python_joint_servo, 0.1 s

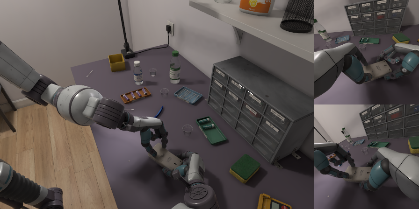R joints 27 29 -28 84 90 -58 -10, 591 -73 16, -39 68 -62, 87 50 0, 37, tips 23 18 153, 23 95 155, 9 56 78. L joints 24 23 -49 115 -10 -81 91, 553 -7 47, 18 -33 -92, -87 -50 1, 18, tips 22 -31 153, 23 -84 155, 9 -56 80. Torso joints 547. Camera 412 -498 703, 21 73 -65, 95 -31 -3
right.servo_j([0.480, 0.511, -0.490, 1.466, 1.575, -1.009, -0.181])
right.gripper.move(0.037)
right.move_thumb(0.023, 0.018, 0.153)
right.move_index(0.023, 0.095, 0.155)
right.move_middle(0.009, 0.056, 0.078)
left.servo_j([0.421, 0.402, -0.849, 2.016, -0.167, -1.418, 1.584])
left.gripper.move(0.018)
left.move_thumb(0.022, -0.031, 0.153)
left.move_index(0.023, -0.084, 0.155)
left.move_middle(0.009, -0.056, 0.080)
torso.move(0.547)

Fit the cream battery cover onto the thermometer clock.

right.servo_j([0.482, 0.511, -0.493, 1.464, 1.570, -1.010, -0.177])
right.gripper.move(0.023)
right.move_thumb(0.025, 0.053, 0.145)
right.move_index(0.026, 0.063, 0.147)
left.servo_j([0.422, 0.401, -0.849, 2.016, -0.167, -1.420, 1.583])
left.move_thumb(0.022, -0.028, 0.153)
left.move_index(0.022, -0.088, 0.155)
left.move_middle(0.009, -0.055, 0.088)
